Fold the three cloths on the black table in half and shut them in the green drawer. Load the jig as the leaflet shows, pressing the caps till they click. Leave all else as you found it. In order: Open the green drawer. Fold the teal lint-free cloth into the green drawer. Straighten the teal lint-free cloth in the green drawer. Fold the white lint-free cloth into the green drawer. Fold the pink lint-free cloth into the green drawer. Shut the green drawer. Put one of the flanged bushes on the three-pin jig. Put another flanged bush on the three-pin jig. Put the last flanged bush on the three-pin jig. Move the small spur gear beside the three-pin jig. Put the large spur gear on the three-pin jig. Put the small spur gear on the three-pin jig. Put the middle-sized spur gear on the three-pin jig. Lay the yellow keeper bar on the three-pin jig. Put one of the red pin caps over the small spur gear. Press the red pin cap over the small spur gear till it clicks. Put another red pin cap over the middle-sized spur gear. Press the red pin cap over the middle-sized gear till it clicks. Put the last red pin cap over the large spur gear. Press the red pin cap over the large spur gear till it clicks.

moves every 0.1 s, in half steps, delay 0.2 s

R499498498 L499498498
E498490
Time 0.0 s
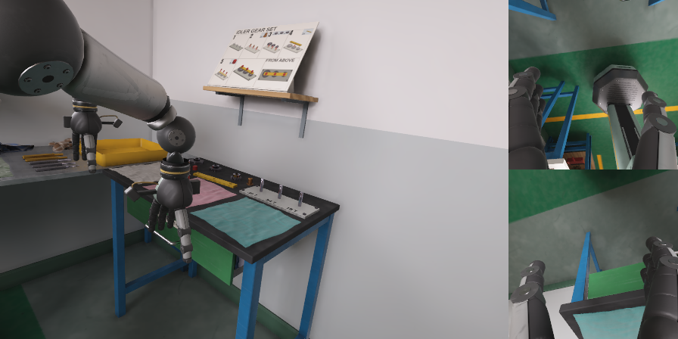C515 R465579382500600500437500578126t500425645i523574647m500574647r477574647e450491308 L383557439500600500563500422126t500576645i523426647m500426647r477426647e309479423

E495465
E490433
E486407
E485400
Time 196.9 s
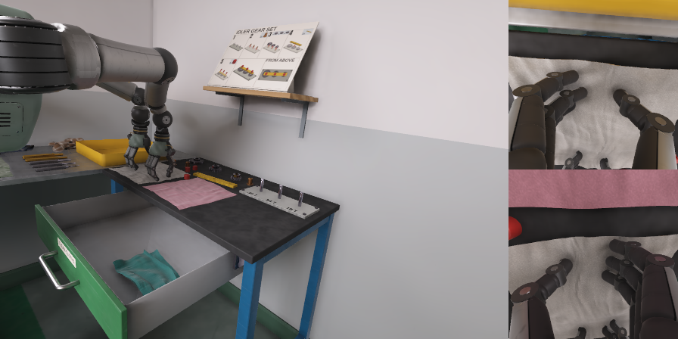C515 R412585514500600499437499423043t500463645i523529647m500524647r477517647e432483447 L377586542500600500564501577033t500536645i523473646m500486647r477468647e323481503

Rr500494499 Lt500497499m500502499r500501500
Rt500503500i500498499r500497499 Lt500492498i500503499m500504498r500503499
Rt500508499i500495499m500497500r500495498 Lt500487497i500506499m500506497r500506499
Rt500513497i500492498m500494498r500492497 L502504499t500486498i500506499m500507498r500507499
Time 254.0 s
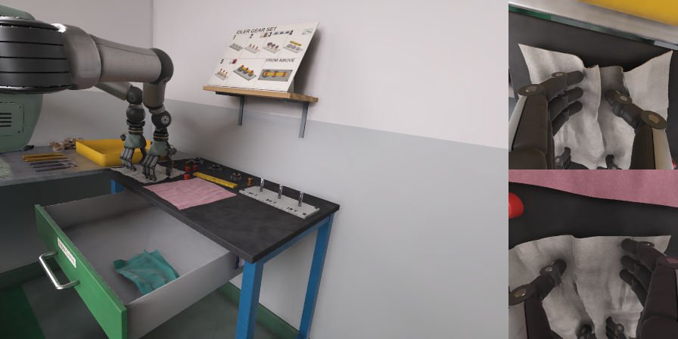C515 R410585516500600499448499415072t500455645i523543646m500544646r477543646e428484448 L375586537500600499552501585026t500523644i523479646m500480646r477479646e316482505

Lt500501501
Lt500502502i500499501m500499501r500500501
Ri500499500 L501504497
Rt500501500
R501506497 Lt500502501
Li500501500m500501500r500501500
hold
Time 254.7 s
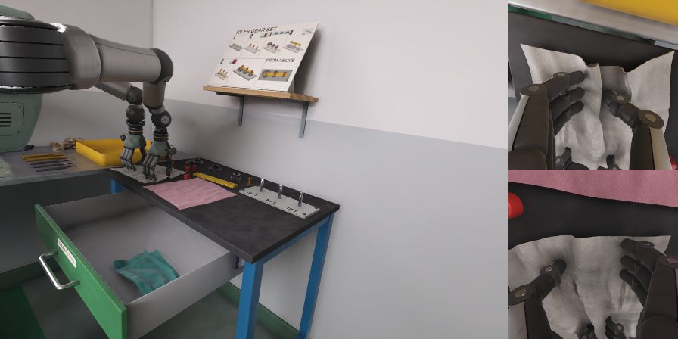C515 R410585516500600499448499415072t500455645i523543646m500544646r477543646e428484448 L375586537500600499552501585021t500520644i523480646m500481646r477480646e316482505

R500504496i500498501
hold
L499504498
hold
Ri500499500 Li500499500m500499500
Lt500503501i500498500m500498500r500499500
Lt500504501i500497500m500496500r500497500
Lt500505501i500496500r500496500
Lt500506501
Lt500507502i500497501m500497501r500496501
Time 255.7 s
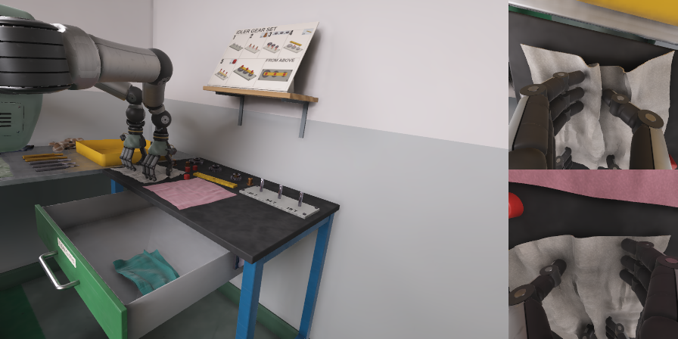C515 R410585516500600498448499415072t500455645i523543647m500544646r477544646e427484449 L375586537500600499552501585022t500520644i523480646m500480646r477480646e316482505

Lt500508502
Lt500508502
Lt500508502i500498501m500497501r500497501
Lt500508502r500497501
Lt500508502
Lt500508502i500498501r500497501
Lt500508502
Lt500508502r500497501
Lt500508502
L501504497t500508502i500497500m500498500
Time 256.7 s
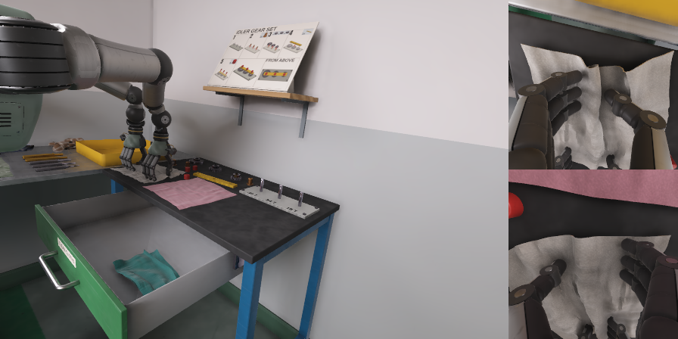C515 R410585516500600499448499415072t500455645i523543647m500544646r477544646e427484449 L375586537500600499552501585030t500524645i523477647m500477647r477477647e316482505

Ri500500499
Lt500508502r500497500
Li500499500m500501500
Li500501500
Li500502500
R500506496t500501501i500500501 Lt500508502
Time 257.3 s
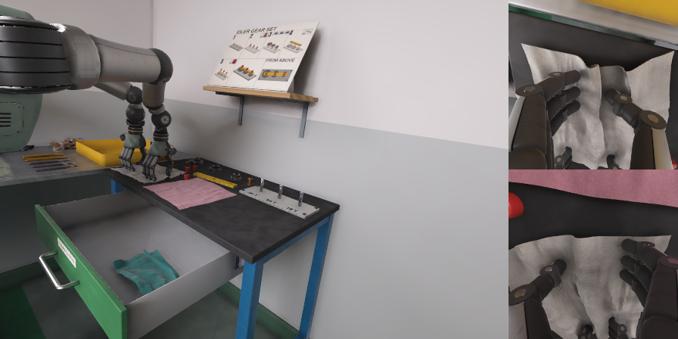C515 R410585516500600499448499415072t500455645i523543646m500544646r477544646e428484449 L374586537500600499552501585031t500525645i523475647m500476647r477475647e316481505

Lr500501500
L502502499r500502500
L502504499
R500504496
Lr500501500
hold
Lt500507501
R502506495 L502502499
Rt500500499
L502504499
R500504496
hold
Lt500506501
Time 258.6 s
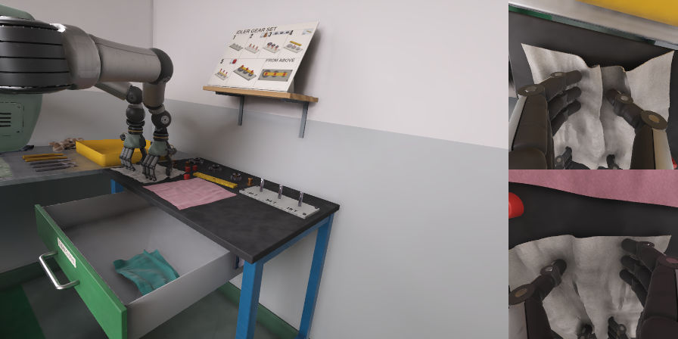C515 R410585516500600499448499415072t500455645i523544647m500544646r477544646e428484448 L374586537500600499552501585032t500526645i523477647m500477647r477477647e316481505

Ri500501500
R502506495 Lt500505501
hold
Rt500501501
R500504496
Lt500504502
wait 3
Lt500504501
hold
Lt500503501
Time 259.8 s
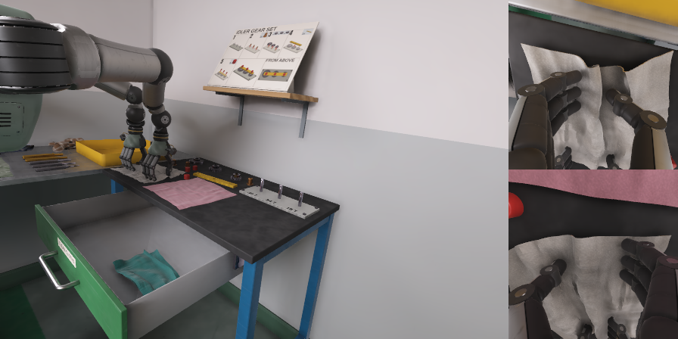C515 R410585516500600499448499415072t500455645i523544646m500544646r477543646e428484448 L375586537500600499552501585031t500525645i523477647m500477647r477477647e316481505

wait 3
Lt500498500i500502500m500502500r500502500
Lt500492498i500505499m500504499r500504499
Lt500486496i500507498m500507498r500507498
Lt500486495i500507498m500507498r500507498
L497504495t500491497i500504499m500504499r500504499
R502504495 Lt500498500m500502500r500502500
Lt500502502i500500501m500500501
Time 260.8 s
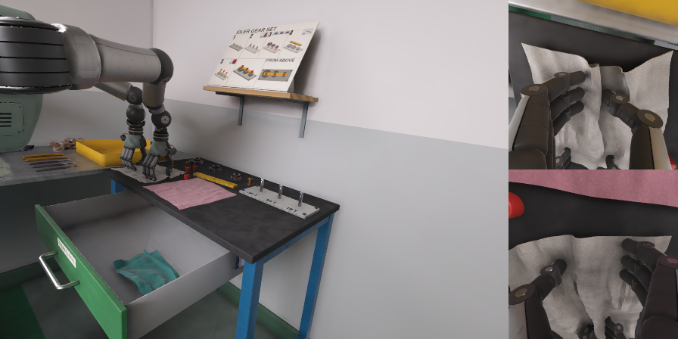C515 R410585516500600499448499415071t500455645i523544646m500544646r477543646e428484448 L375586537500600499552501585017t500516643i523482645m500482645r477482645e316482505

L502504499t500504502r500500501
Rt500500499 Lm500499501
R500506496 Lt500503502
L499504498r500500501
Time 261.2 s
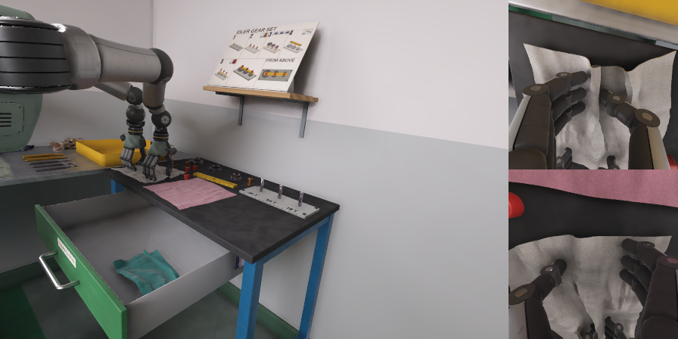C515 R410585516500600499448499415072t500455645i523544647m500544646r477543646e428484448 L375586537499600499552501585014t500514643i523483646m500483645r477483645e316482505

Lt500503502i500499501
Rt500500501 Li500500501
Ri500501501 Lt500503501
hold
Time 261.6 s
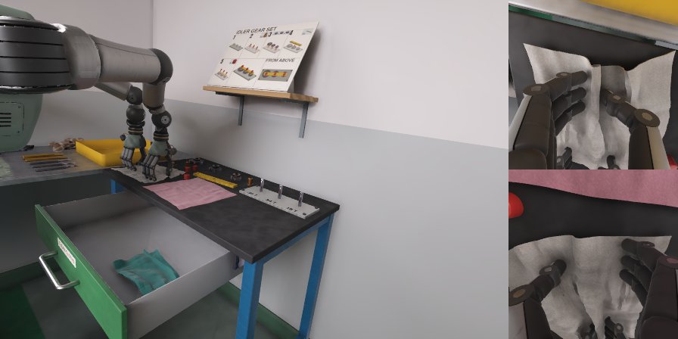C515 R410586516500600498448498415072t500455644i523544646m500544646r477543646e427484449 L375586537500600499552501585015t500515644i523484646m500483646r477483646e316482505

hold
L502504499
R502504495
hold
L499504498
hold
Ri500502500
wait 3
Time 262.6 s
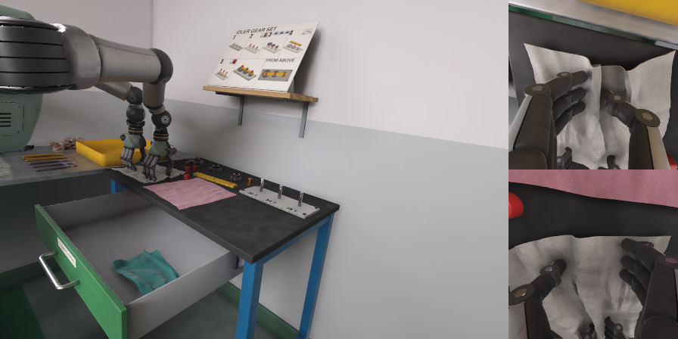C515 R410585516500600499448499415072t500455645i523543647m500544646r477543646e428484449 L374586537499600499552501585015t500516644i523484646m500483646r477483646e316482505

hold
R500506496
hold
Ri500502499
R502504495
hold
Ri500501500
Ri500499500
R500506496
hold
